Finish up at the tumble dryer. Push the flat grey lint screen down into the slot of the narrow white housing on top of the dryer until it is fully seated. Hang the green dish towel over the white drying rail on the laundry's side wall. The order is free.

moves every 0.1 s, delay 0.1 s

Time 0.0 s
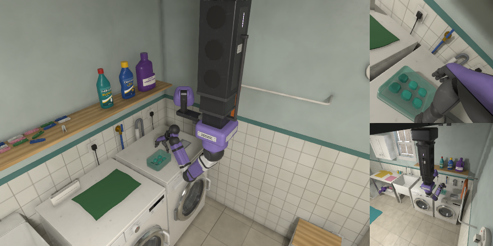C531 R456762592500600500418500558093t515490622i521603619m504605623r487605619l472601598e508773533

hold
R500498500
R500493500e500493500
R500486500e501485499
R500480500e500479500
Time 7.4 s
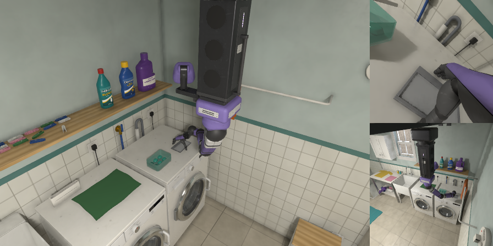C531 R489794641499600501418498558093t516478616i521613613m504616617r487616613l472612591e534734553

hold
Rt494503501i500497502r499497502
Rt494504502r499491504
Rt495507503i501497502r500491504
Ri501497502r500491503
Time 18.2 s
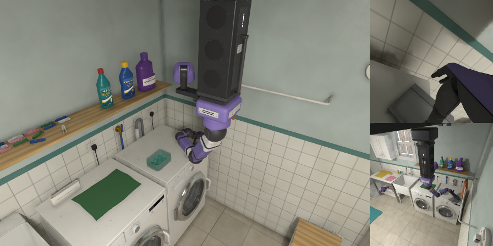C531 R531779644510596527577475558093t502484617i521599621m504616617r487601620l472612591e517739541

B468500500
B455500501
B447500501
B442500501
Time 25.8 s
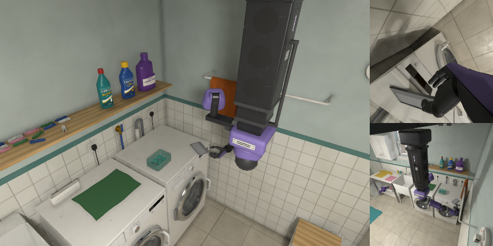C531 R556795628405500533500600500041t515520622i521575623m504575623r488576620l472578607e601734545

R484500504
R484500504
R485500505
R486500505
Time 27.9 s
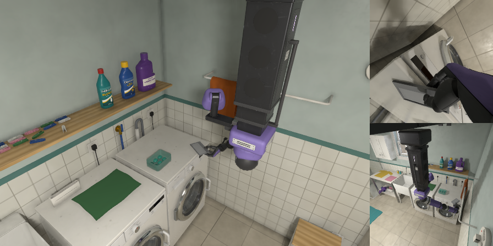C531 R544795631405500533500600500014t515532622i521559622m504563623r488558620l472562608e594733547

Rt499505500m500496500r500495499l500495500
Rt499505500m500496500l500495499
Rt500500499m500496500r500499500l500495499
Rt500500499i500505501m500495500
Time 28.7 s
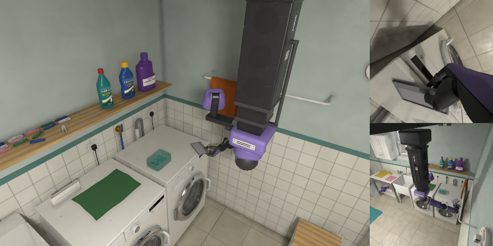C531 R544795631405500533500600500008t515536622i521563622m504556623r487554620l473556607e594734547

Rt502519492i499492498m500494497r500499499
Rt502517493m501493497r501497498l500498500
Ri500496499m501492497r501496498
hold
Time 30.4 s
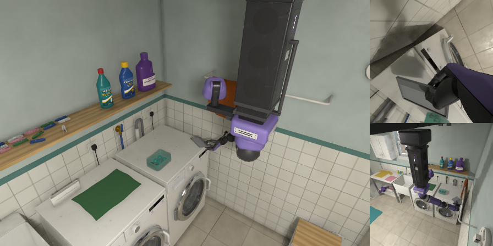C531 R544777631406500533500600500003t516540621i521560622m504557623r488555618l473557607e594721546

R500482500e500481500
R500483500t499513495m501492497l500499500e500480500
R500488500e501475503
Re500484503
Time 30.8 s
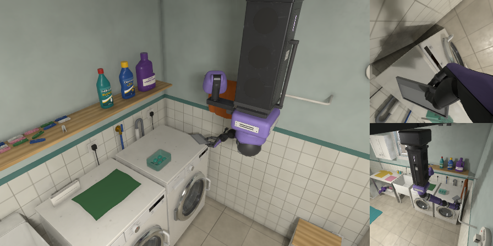C531 R544770631406500533500600500003t516540621i521559622m504557623r488555618l473557607e594713546

hold
hold
hold
hold
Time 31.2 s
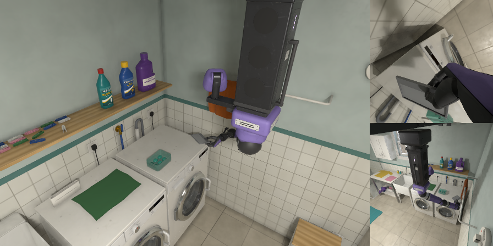C531 R544769631406500533500600500003t516540621i521559622m505557623r488555618l473556607e594709547

R501497501505500501500
R502494502510500503500t499514494i500492498m500491496l500499500
R501491499514500505500
R496485497519499505500
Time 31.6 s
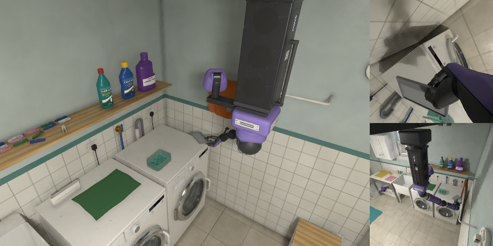C531 R545767632406495532497600509003t516540621i521559622m504556623r488555618l473556607e594713544

R483482489522495504500
R469480483522492503500
R454481479520489501500
R445485476518487500500
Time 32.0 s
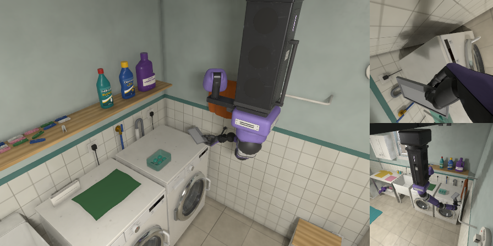C531 R535759626404482520491592539003t516540622i521559622m504556623r488555618l473555607e590726534

R441486476517487499500
R441489474515487498500
R441490472514486498500
R442489472514486498500
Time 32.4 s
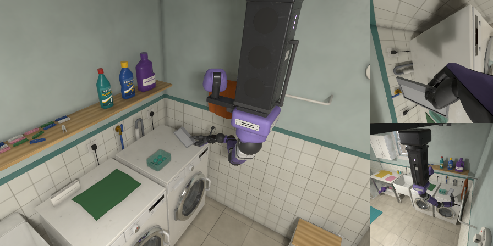C531 R510754614402483496484580557003t516540622i521559622m504556623r488555618l473555607e580732529

R443488470513487498500
R443488468513487498500
R444488467514487498500
R446486466514488498500
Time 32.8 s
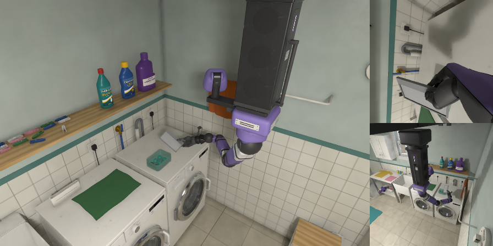C531 R485749600404489473473568568003t516540622i521559622m504556623r488555618l473555607e569734526

R447484464514489499500
R448483462514489499500t498514494
R450482461515489500500
R451482460515490500500
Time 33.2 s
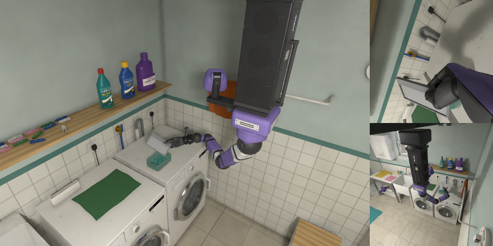C531 R462742584410499456462553576003t515540622i521559622m504556623r488555618l473555607e559735523

R452483458514491500500
R453483455514491500500
R455487453515491500500
R457491451515491500500
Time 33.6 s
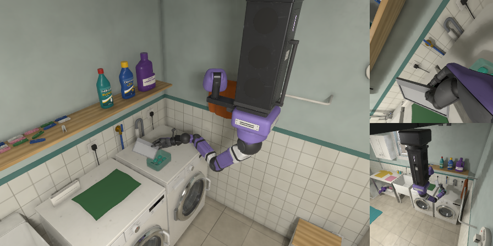C531 R441736565418511445451536580003t515539622i521558622m504556623r488555618l473555607e549736518

R459496449514492499500
R460500447513492498500
R462505445513492498500
R465508445514493497500
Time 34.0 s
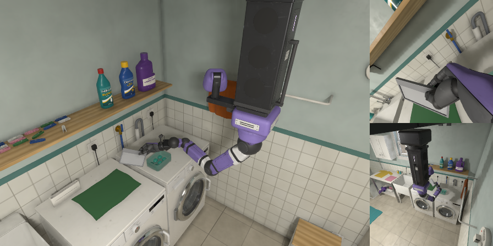C531 R423735542426525438441520579003t515539622i521558622m504556623r488555618l473555607e540736510

R468512443514493496500
R469513442513493496500
R472514441513493495500
R474513441514492495500
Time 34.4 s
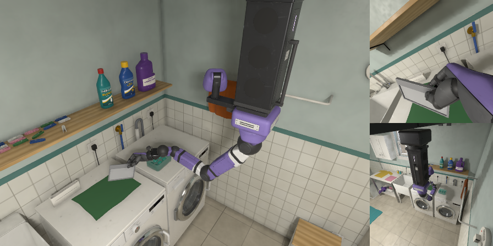C531 R409741517435542437434508574003t515539622i521558622m504556623r488555618l473555607e533738500

R475511439514492496500
R476508438514493496500
R480505436514493496500
R483503435514492497500
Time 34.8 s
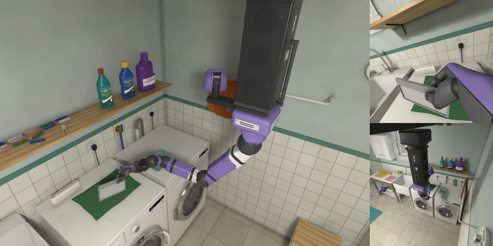C531 R399746491445560441425498567003t515539622i521558622m504556623r488555618l473555607e527737488

R486502434513492497500
R489500436512492497500
R494499447510493497500
R498500462507495498500
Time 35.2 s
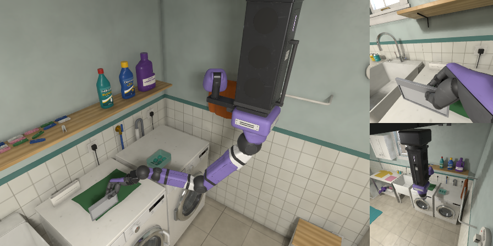C531 R393747463456573447417490556003t515539622i521558622m504556623r488555618l473555607e521736476

R499500481
R499499494
R500499500500500500500
Rt498513494m501491495
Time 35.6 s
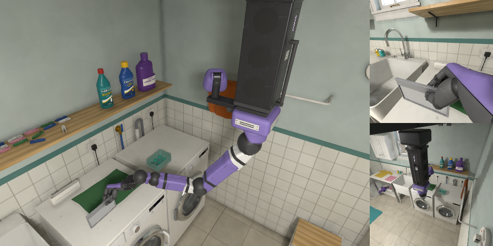C531 R393747456458575449416489553003t515539622i521558622m504556623r488555618l473555607e519735471

B501500500
B506500500
B515500500
B525500500
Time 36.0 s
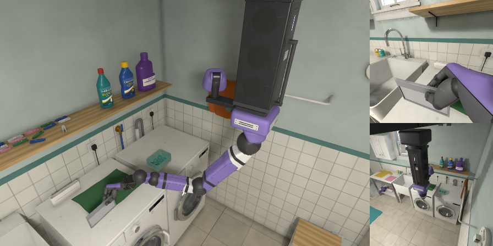C531 R392747457458575449416489553003t515539622i521558622m505556622r488555618l473555607e519735471

B535500500
B544500499
B552500499
Rt499515494m500492496 B558500499
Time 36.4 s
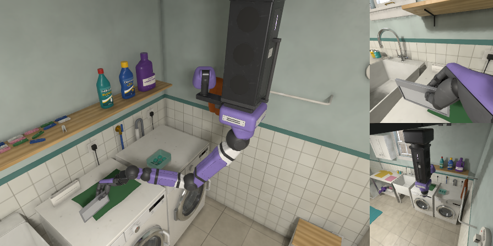C531 R378747467458575449416489553003t515539622i521558622m505556622r488555618l473555607e507735479

B563500500
B566500500
B567500499
B567500499
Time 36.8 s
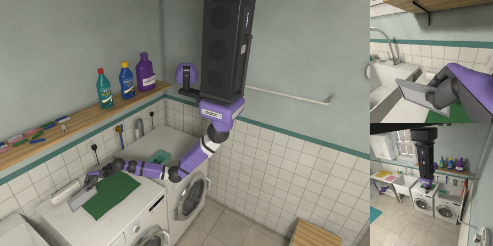C531 R356747483458575449416488553003t515539622i521558622m504556622r488555618l473555607e485735495

B566500499
B562500500
B557500500
B550500499
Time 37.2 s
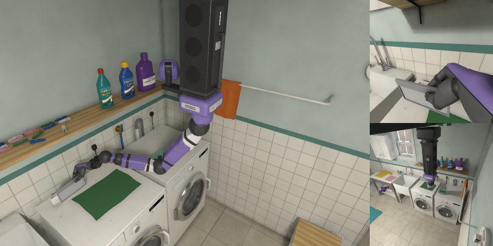C531 R333747499458575450416488553003t515539622i521558622m504556622r488555618l473555607e462735511

B542500499
B534500500
B524500500
B514500500
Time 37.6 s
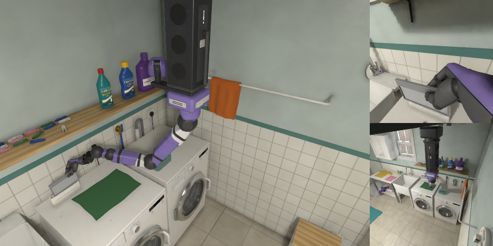C531 R318747510458575450416489553003t515539622i521558622m504556622r488555618l473555607e446735522

hold
hold
hold
hold
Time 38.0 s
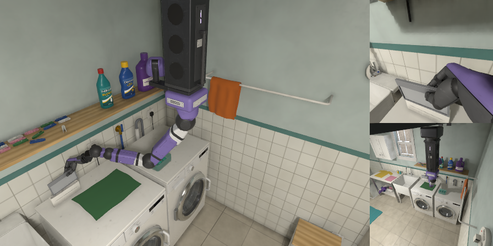C531 R317747511458575450416489553003t515539622i521558622m504556622r488555618l473555607e443735524

hold
R498501502499500500500
R495503505497500500500
R491504508495499500500
R490506509494499500500
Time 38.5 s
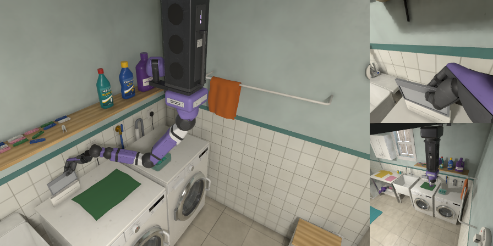C531 R315748512458574447416490553003t515539622i521558622m504556622r488555618l473555607e442734525

R490506509495500500500t500514494i499493497
R492507508497500500500
R493507506
R493508505
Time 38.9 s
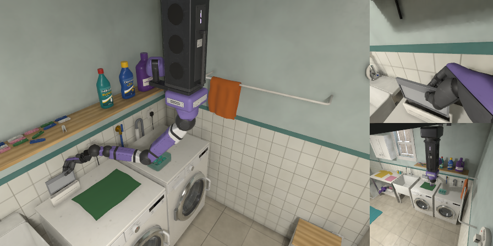C531 R311751515459571443416494553003t515539621i520558621m504556622r488555618l473555607e439731529

R493507504
R495507504
R496506503
R497504503
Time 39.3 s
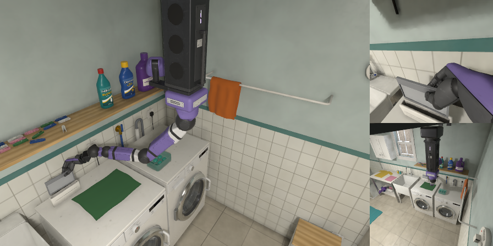C531 R309754517459571442415494553003t515539621i520558621m504556622r488555618l473555607e437729530

R498502502
hold
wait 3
R500500499
R501500498
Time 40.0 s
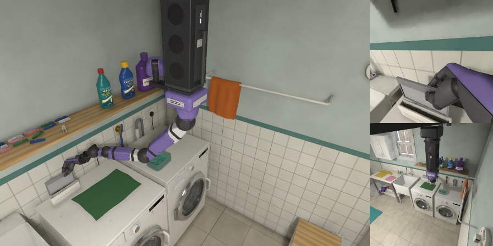C531 R308755518458571443416493553003t515539621i520558621m504556622r488555618l473555607e436728530

hold
hold
hold
R501499500
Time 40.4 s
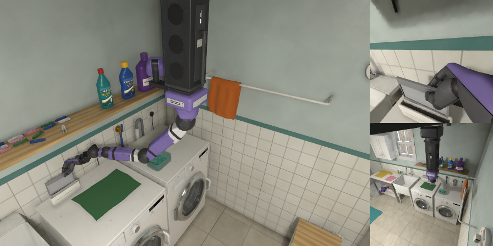C531 R308755517458571443416493553003t515539621i520558621m504556622r488555618l473555607e436729530

R502499499500499500500
R503499498501499500500
R503498497501498499500
R503498495501498499500
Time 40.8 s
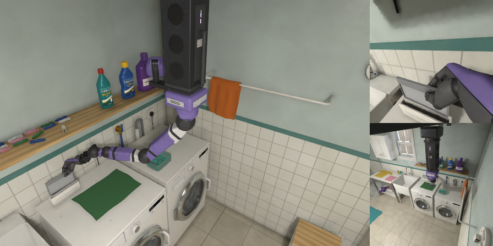C531 R309754517459571443415493552003t515539621i520558621m504556622r488555618l473555607e437729530

R503497497501499500500
R503498497501499500500
R502499498501499499500
R501499499
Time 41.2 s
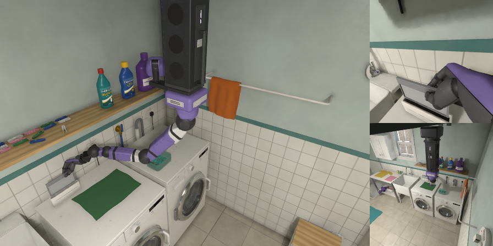C531 R311753515461572443414493550003t515539621i520558621m504556622r488555618l473555607e438730529

hold
hold
hold
R499502500500500501500
R499503500
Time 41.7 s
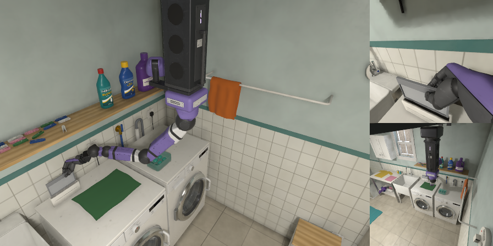C531 R311753515461573443414493550003t515539621i520558621m504556622r488555618l473555607e437730529

R500505500
R500506501500499500500
R500508500
R499508500500500501500
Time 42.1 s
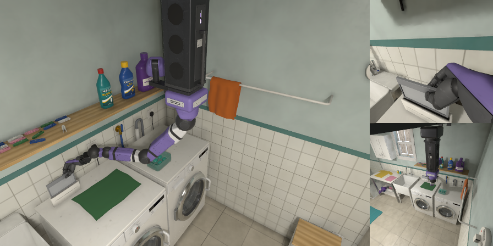C531 R311756515462573443413493549003t515539621i520558621m504556622r488555618l473555607e438730530

R500509500
R500509500
R500507500
R500504500
